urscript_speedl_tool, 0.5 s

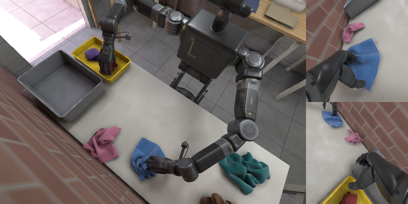R -189 709 546, 0 100 0, -23 0 -97, 75, tips 15 1 125, 21 91 126, 4 91 125, -12 92 122, -27 91 108. L 90 849 45, -1 100 1, 98 1 -21, 73, tips 15 -3 124, 21 -91 125, 4 -91 125, -12 -92 122, -27 -93 108. Base. Camera 892, 6 90 42, 100 -7 0

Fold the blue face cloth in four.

speedl(in_tool([0.000, 0.000, 0.000, 0.00, 0.00, 0.00]), a=5) # right
rq_move(56) # right
set_thumb([0.000, 0.000, 0.000]) # right
set_index([0.000, 0.000, 0.000]) # right
set_middle([0.000, 0.000, 0.000]) # right
set_ring([0.000, 0.000, 0.000]) # right
set_little([0.000, 0.000, 0.000]) # right
speedl(in_tool([0.000, 0.000, 0.040, 0.00, 0.00, 0.00]), a=5) # left
rq_move(58) # left
set_thumb([0.000, 0.000, 0.000]) # left
set_index([0.000, 0.000, 0.000]) # left
set_middle([0.000, 0.000, 0.000]) # left
set_ring([0.000, 0.000, 0.000]) # left
set_little([0.000, 0.000, 0.000]) # left
set_base([0.000, 0.000, 0.000])
